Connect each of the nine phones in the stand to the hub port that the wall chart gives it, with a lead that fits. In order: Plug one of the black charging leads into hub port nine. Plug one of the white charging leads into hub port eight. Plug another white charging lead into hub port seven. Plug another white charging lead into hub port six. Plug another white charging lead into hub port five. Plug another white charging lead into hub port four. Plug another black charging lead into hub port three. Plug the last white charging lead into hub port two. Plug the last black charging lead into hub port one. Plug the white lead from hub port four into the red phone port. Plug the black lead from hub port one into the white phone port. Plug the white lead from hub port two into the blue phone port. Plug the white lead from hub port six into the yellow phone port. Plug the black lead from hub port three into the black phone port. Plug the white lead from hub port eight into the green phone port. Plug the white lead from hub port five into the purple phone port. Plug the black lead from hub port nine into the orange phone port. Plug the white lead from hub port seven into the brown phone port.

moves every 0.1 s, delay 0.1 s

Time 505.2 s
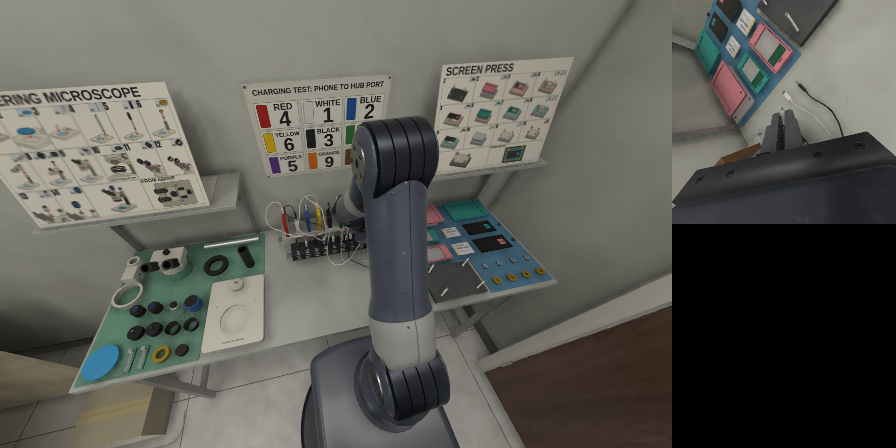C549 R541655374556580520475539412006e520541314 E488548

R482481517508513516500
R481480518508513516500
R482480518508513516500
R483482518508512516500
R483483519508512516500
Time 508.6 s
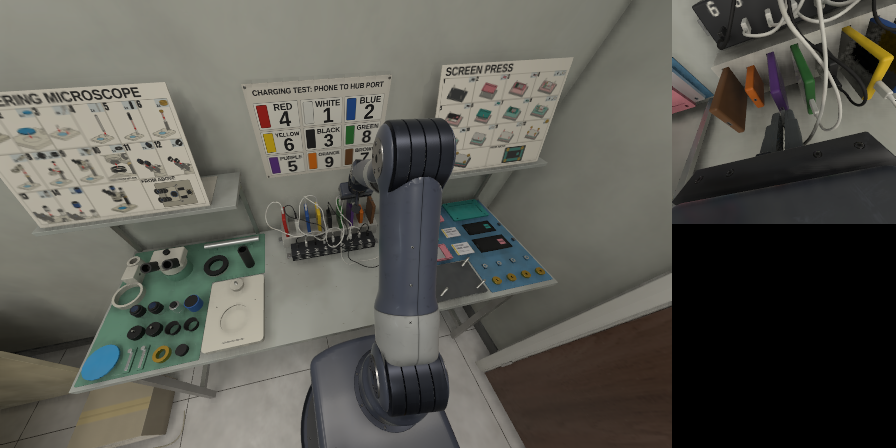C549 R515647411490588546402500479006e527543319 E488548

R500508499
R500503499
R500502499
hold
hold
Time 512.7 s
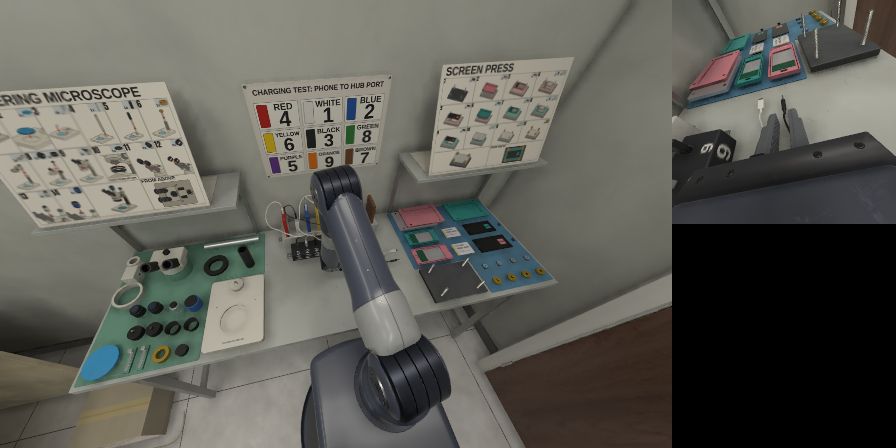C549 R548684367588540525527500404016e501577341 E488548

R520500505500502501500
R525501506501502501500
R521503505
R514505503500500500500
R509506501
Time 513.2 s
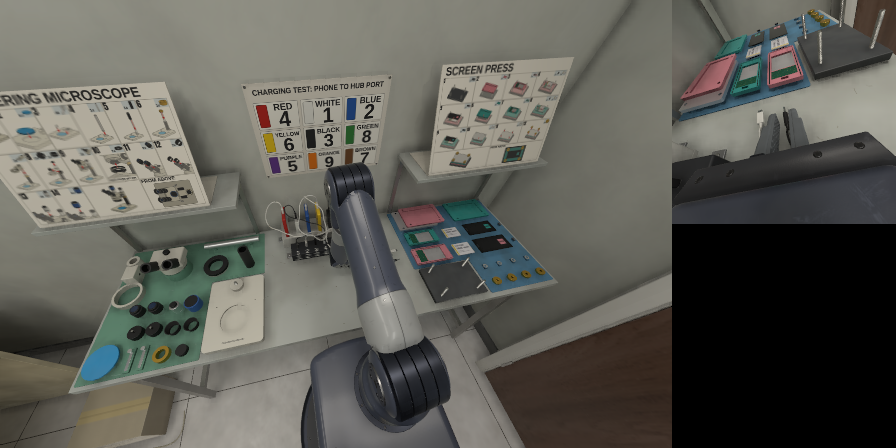C549 R557685369588541523524501403016e509578344 E488548

R506506500
R503505500
R501503500
hold
hold
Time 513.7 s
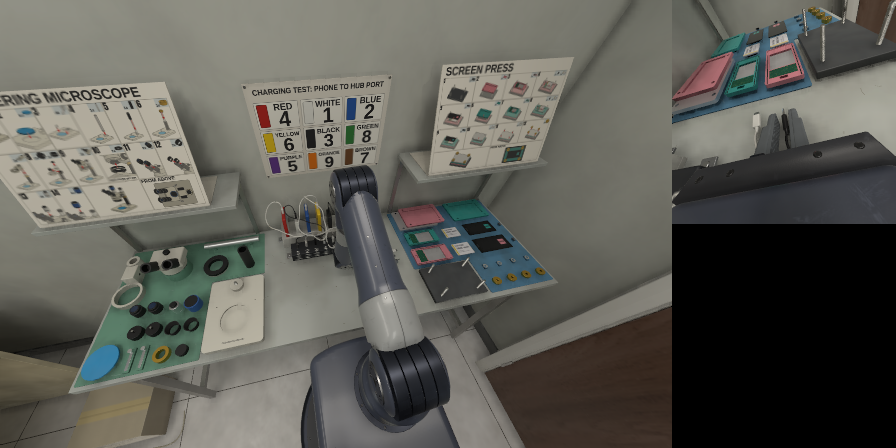C549 R560688370589541523525501403016e511580346 E488548

R500501500500500500484
R500500500
hold
hold
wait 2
R499493498500501502500
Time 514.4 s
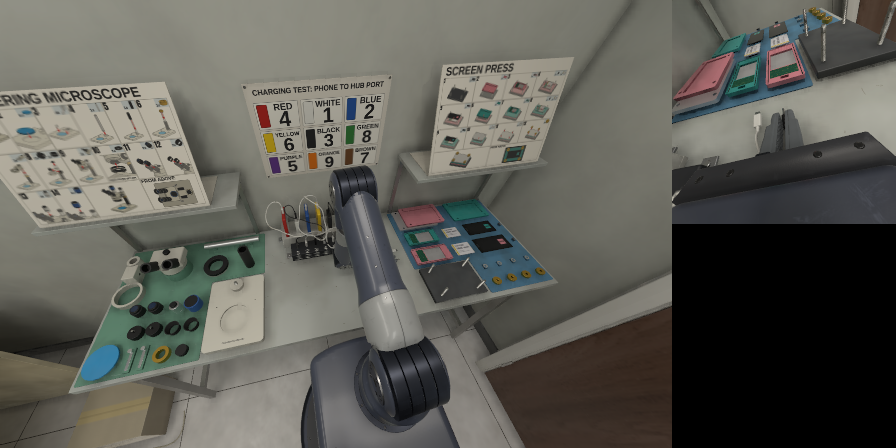C549 R559688370589540523525501403007e510581346 E488548

R497485497501502504500
R492477496504506509500
R487472495506510515500
R485469496508512519500
R485469498508513521500
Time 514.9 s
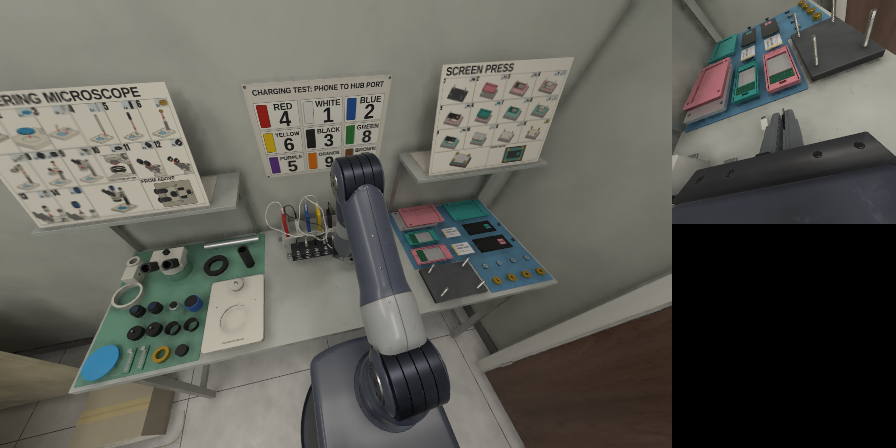C549 R556679369584551518516509402007e512567338 E488548

R484473504508513521500
R484476511508513521500
R483477516508513521500
R482476519509514521500
R482477519508513521500
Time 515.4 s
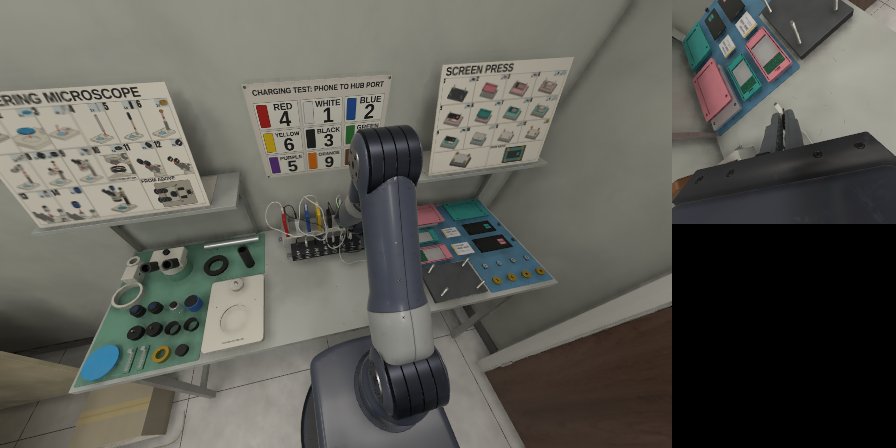C549 R547664372561579510484524404007e520547322 E488548

R483478519508513521500
R482478519509513521500
R482477519509513521500
R482479519508513521500
R484482521508513522500
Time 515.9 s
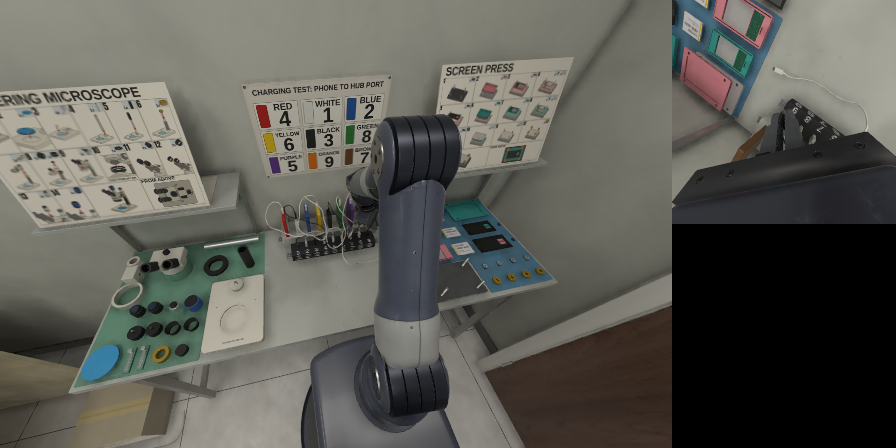C549 R536652383529595513451526417007e527540313 E488548

R489488525509513522500
R493493528509513521500
R495498530508513521500
R496500531508513521500
R496504531507511518500
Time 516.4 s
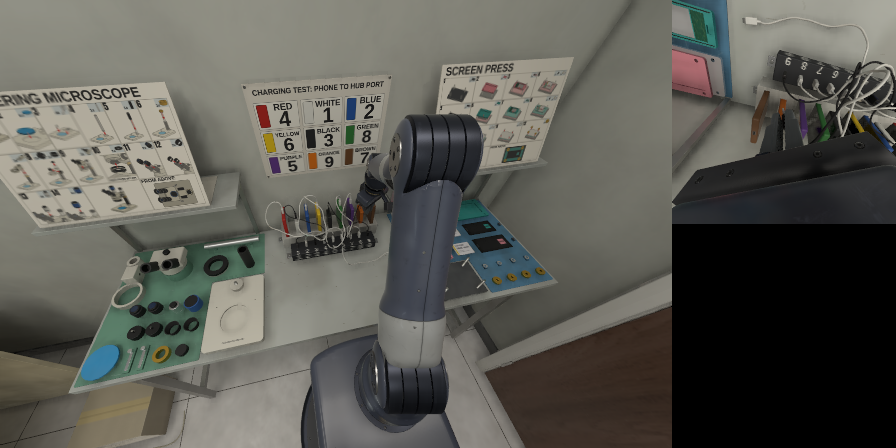C549 R530646398494597525424512436007e533540314 E488548

R494508530506509514500
R494511523504505508500
R495512516
R497507508
R499502501
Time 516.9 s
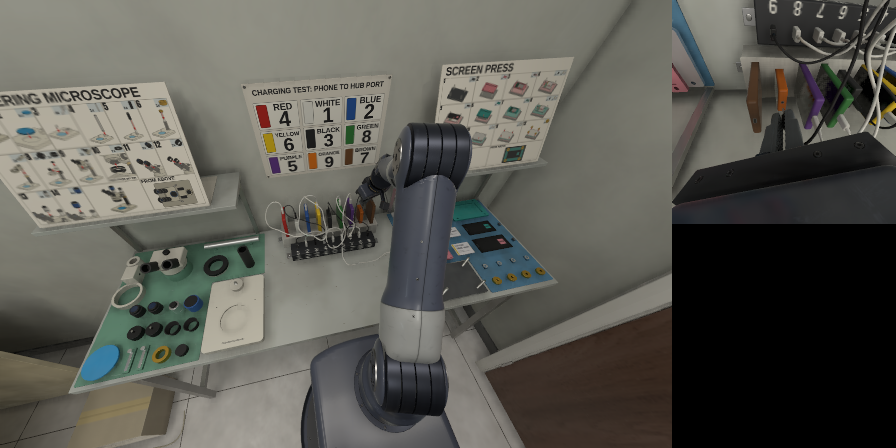C549 R527650412477591535415500447007e536547323 E488548

hold
hold
hold
R500505499
R500509499500499499500
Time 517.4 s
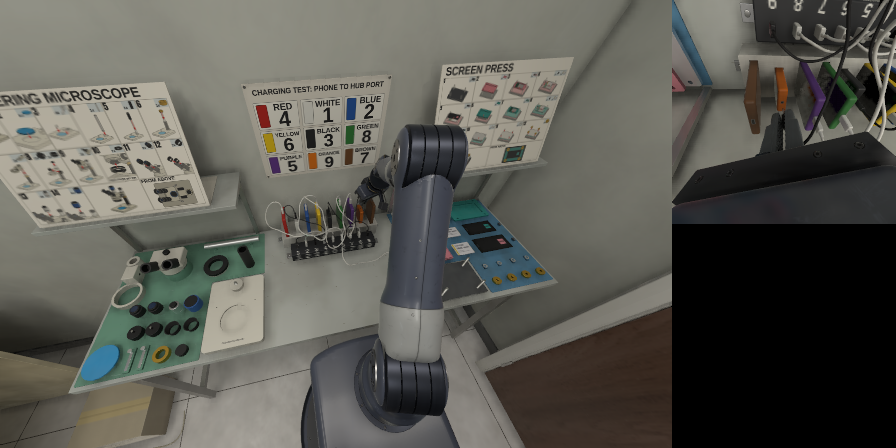C549 R527651413478591535415500447007e536548324 E488548

R500509499
R500506499
R500505499
R500505499
hold
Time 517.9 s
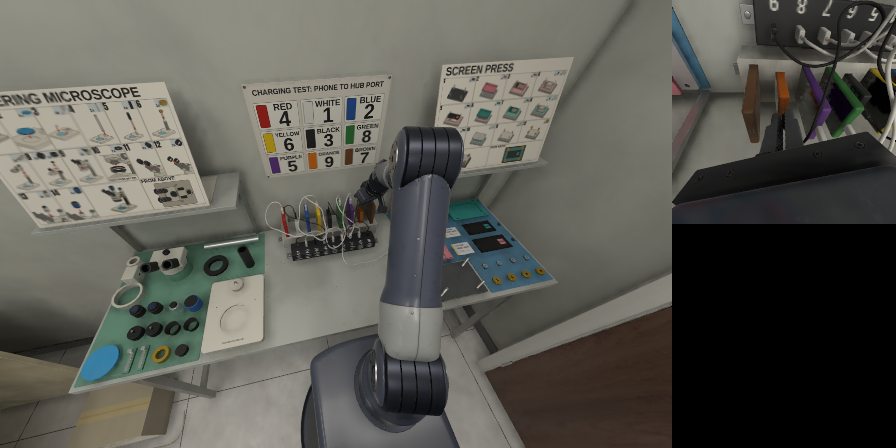C549 R527655413478591535416501446007e536549326 E488548

hold
hold
R500506499
R501510499
R500511499
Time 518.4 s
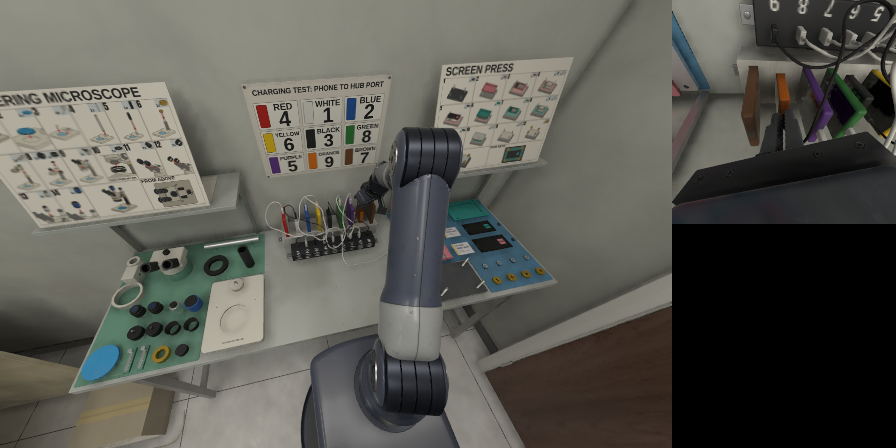C549 R527657413478591536416501446007e536550327 E488548

R500513499
R500509499
R500503498
R500502499
hold
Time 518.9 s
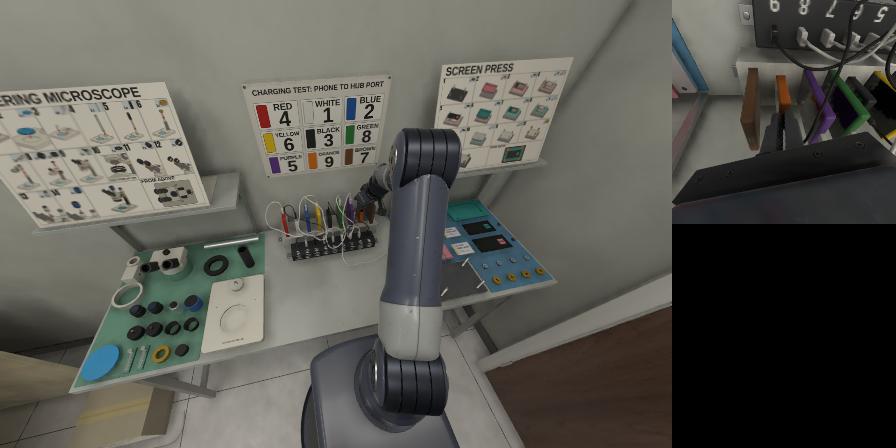C549 R527658413478591536416501446007e536551327 E488548

hold
R500502499499500500516
hold
hold
hold
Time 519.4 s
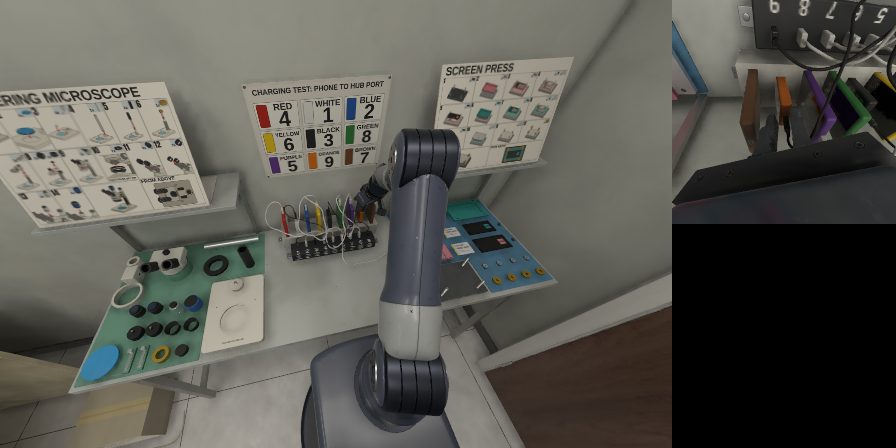C549 R527659413478591535416500446023e536551328 E488548

R501491498
R502477497501500500500
R504470493499500499500
R507473488494500496500
R509481485493498493500
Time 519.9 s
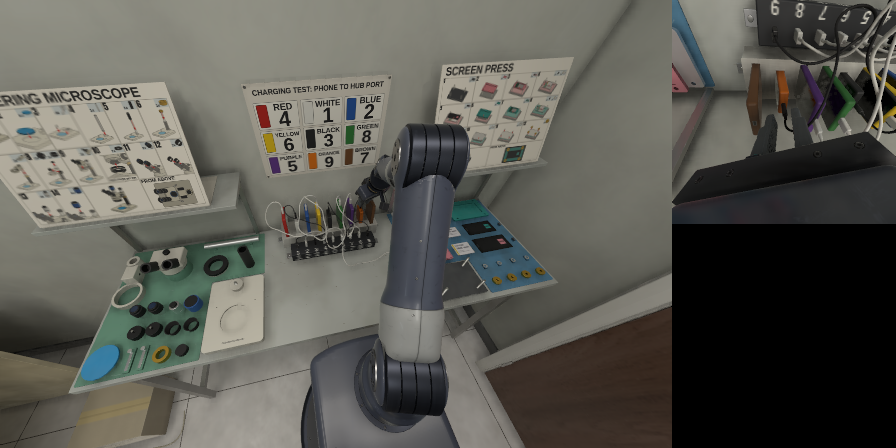C549 R528650411479592533416501446023e536547323 E488548

R508489483495495491500
R507493478496491488500
R508494471496487483500
R508495465496485480500
R507498464495484479500
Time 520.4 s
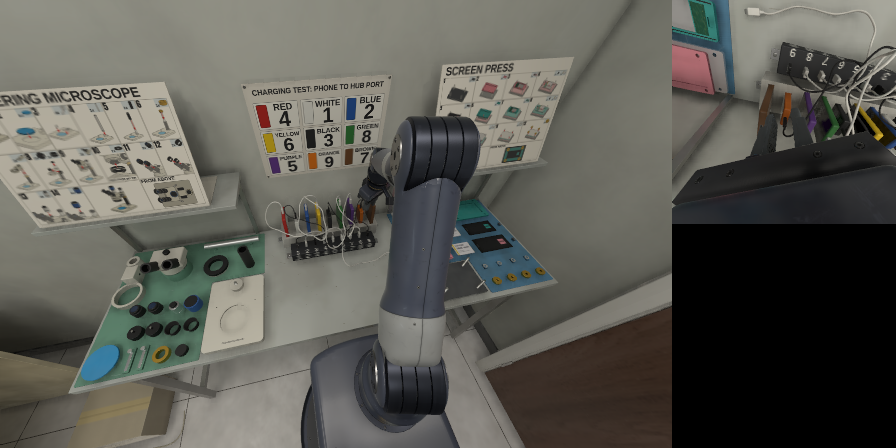C549 R532644398498597523427515433023e533541316 E488548

R506502464495484479500
R505504464495484479500
R505506465495484479500
R506508468495484479500
R507514476495484479500
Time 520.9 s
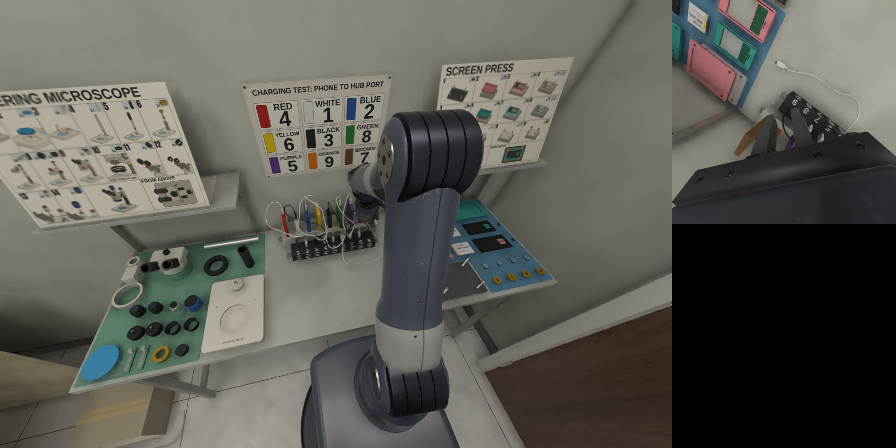C549 R536646379531593519461531413023e527536306 E488548

R510522486495484479500
R512528494495485480500
R512531497495485480500
R513533498495484479500
R513533499495484479500
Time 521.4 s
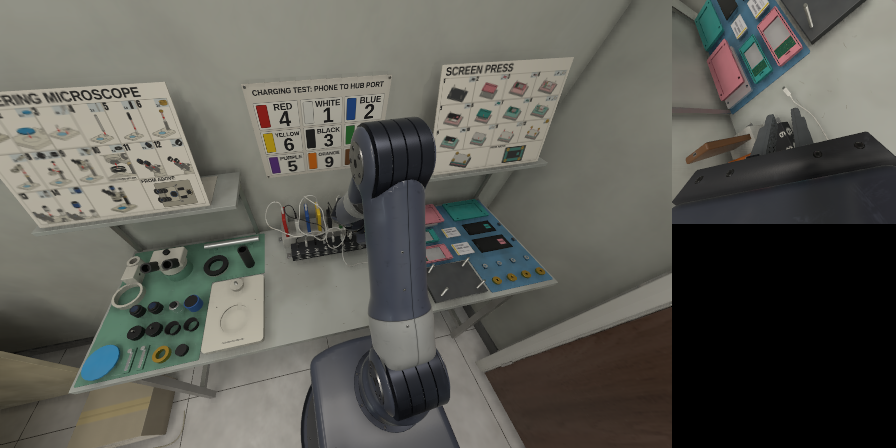C549 R541660374559577524501530404023e519542315 E488548

R513533499495484479500
R512532499496484479500
R512530500496484480500
R511526503495484480500
R510521505496486482500
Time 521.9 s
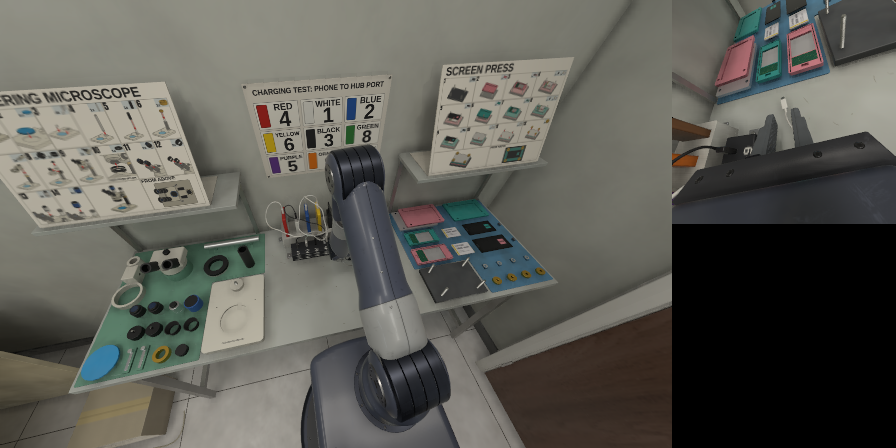C549 R548678374575553539539512409023e509562334 E488548

R508515505497489486500
R506508503498493491500
R503503501
hold
hold
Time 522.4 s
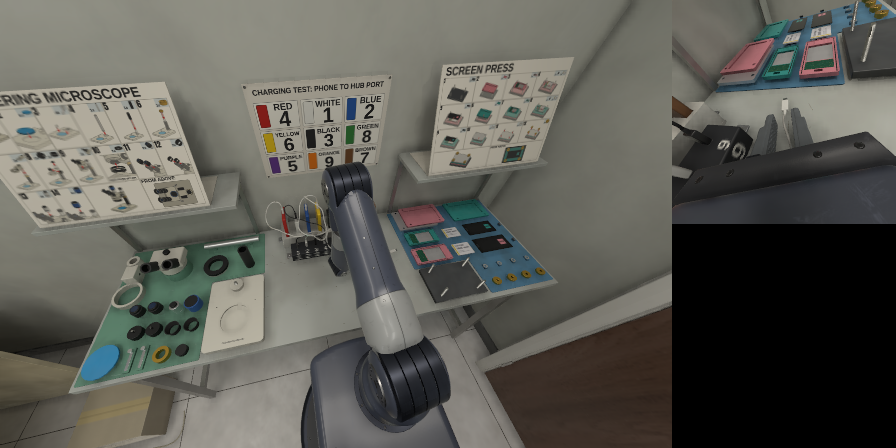C549 R551684376578540548553500415023e507577343 E488548

hold
hold
R501500499
R502500499
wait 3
R510499505500500500497
R519500510
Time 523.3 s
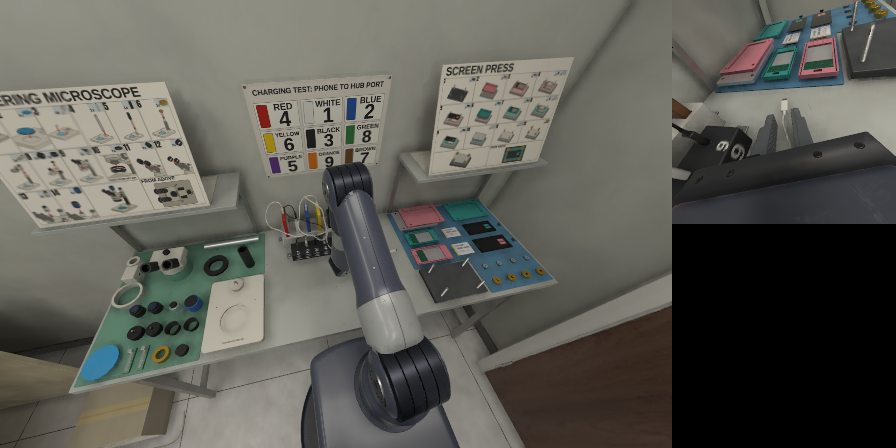C549 R551684376578540548552500415023e507577343 E488548

R520502511501501500500
R514504508
R510506506
R507507503
R504506501
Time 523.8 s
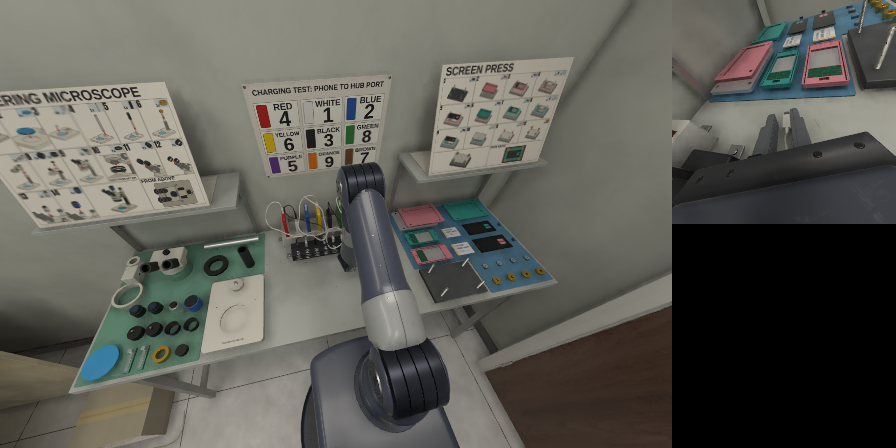C549 R559686381578540548552501414020e515579346 E488548

R501504500
hold
R500502499
hold
hold
R500501499499500501480
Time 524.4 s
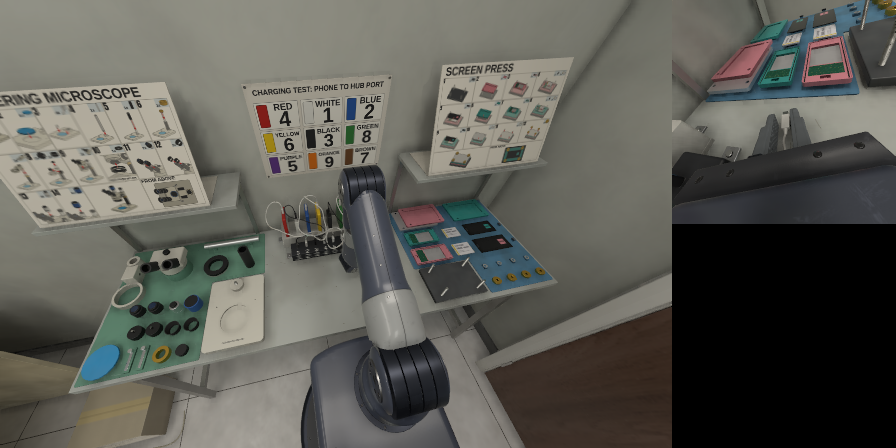C549 R560688382579539548552501414020e515581347 E488548

R500500499
hold
R501500499
hold
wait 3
R499494498500501501500
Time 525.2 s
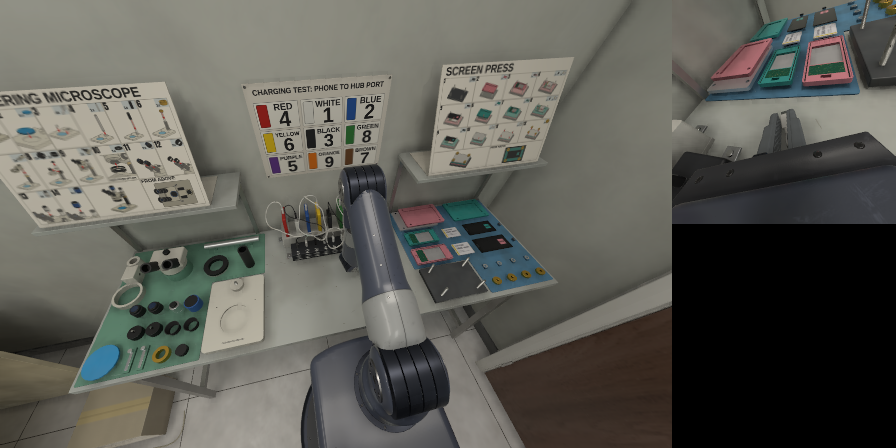C549 R560688382578540548552501414011e516580347 E488548

R498487497501502504500
R495481495503506510500
R493479493504511515500
R492478493504514519500
R492479493505515521500
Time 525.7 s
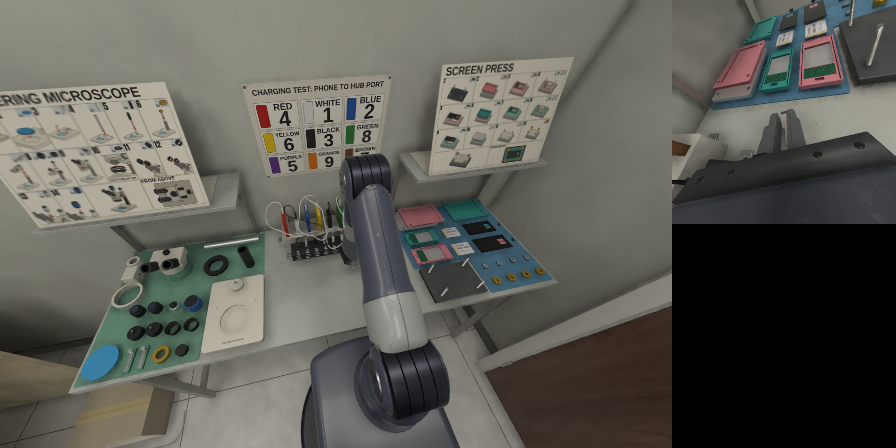C549 R558681380576549542543510410011e516569341 E488548

R492480492505515522500
R492480493505516522500
R492480496505516521500
R491480498505515522500
R491480499505515522500
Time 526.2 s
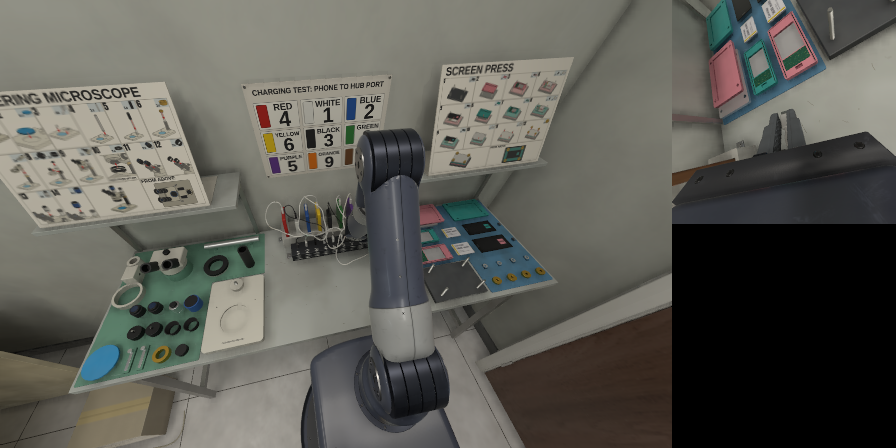C549 R553670377561574528507530405011e523549325 E488548

R490480500505515522500
R490480500505515522500
R490480500504515521500
R490480501505515521500
R489481500505515522500
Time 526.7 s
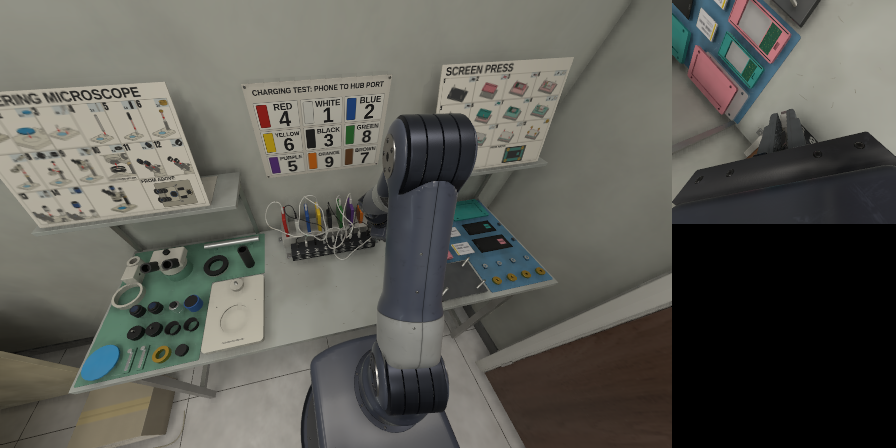C549 R548658377533592522467533412011e530539311 E488548

R489480500505516522500
R489480500505516522500
R489480500505515522500
R489480501505515522500
R489481501505515521500
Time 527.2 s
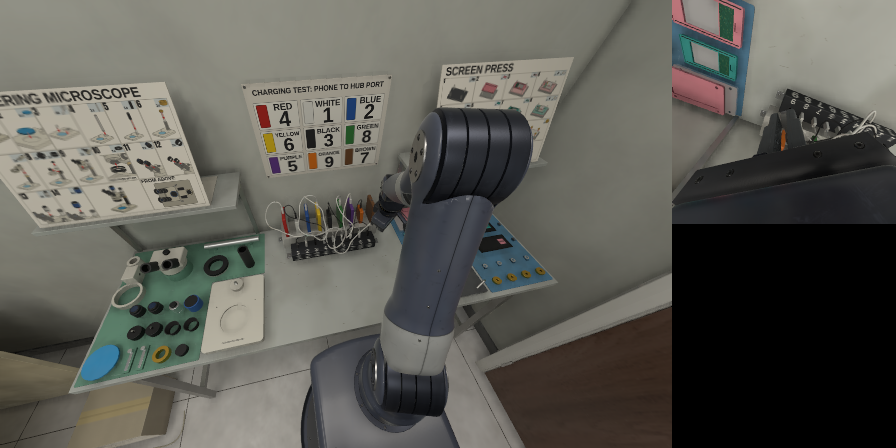C549 R541648377500596527432520430011e535533300 E488548

R489482503505516519500
R492488507504519514500
R496493512502523508500
R498498516501525504500
R499500518501526501500
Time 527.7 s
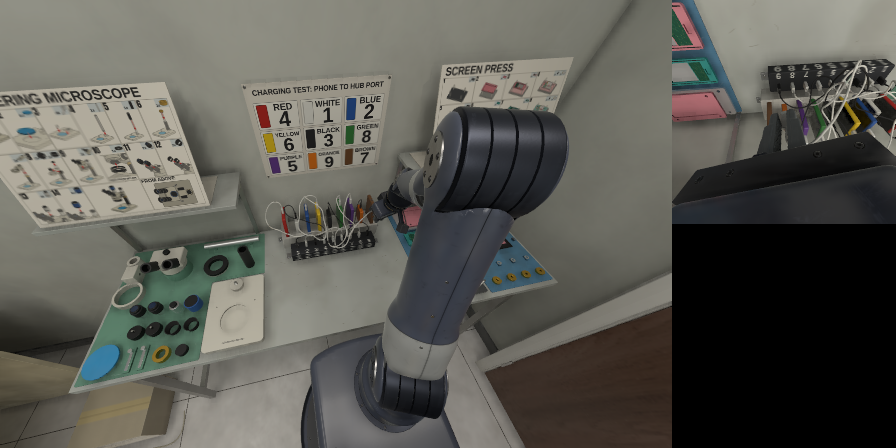C549 R537640381484591538409501459011e537531295 E488548

R499500519500527500500
R500500519500527500500
R500501519500527500500
R500500520500527500500
R500500520500527500500
